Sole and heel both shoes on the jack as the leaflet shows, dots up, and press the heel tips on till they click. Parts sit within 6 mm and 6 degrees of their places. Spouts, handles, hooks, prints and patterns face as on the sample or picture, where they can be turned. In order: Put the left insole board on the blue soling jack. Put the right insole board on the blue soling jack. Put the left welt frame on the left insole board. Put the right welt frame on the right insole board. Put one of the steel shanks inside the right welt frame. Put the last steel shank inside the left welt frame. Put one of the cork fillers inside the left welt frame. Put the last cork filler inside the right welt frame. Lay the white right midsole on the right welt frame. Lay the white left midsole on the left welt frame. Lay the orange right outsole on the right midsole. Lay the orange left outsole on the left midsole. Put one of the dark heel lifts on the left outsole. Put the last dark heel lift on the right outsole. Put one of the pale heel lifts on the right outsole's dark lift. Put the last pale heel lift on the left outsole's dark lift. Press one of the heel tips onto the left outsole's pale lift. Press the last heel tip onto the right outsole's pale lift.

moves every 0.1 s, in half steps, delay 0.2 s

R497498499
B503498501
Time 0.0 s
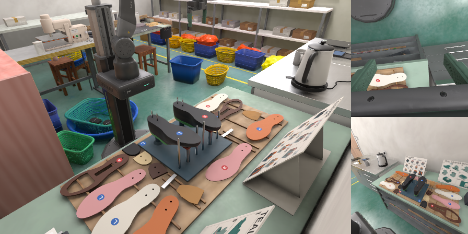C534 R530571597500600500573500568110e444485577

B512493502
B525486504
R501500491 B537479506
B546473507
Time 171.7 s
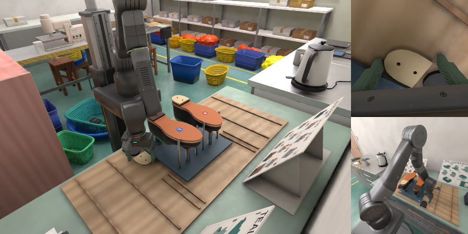C534 R462659409501600501401501513088e464515445

hold
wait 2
R501500502500500500497
hold
R499498503500500500497
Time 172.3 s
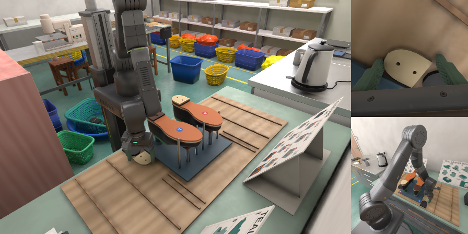C534 R462659409501600501401501513082e464515445

R499498503
R499498503500500500497
hold
R501498502498500501497
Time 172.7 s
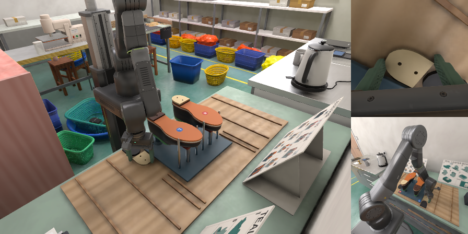C534 R461659409501600501401501513078e464515445

hold
hold
hold
R499484503
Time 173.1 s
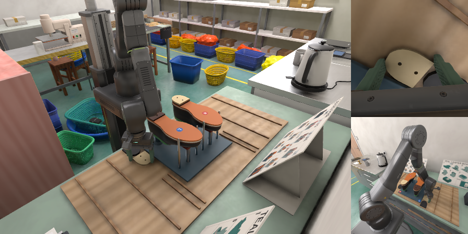C534 R462659409501600500401501513078e464515445

R499464503
R499432503
R499406503500502500500
R502388506500510500500
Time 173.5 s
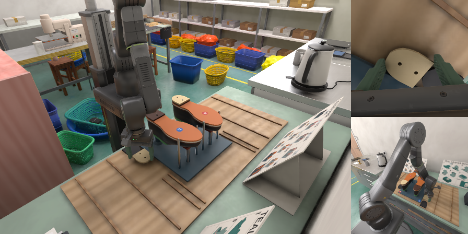C534 R462652409501600500401501513078e462510450

R503384507500518500500
R505394513500532500500
R507410517502546499500
R510432520502562499500
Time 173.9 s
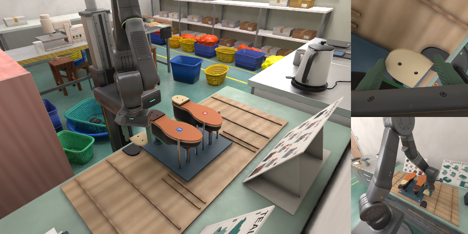C534 R462628410501600500404501527078e455496467

R513448523500572500500
R512464525501576502500
R512472525501576502500
R512480525500576500500
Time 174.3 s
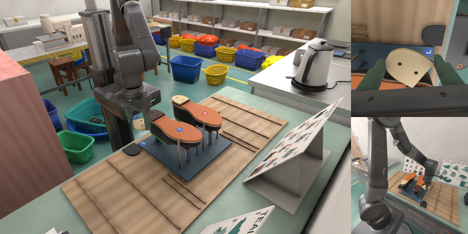C534 R465616414501600500429501570078e453491478

R513486527500576500500
R512490525500576500500
R512492525500576500500
R512492525500576500500
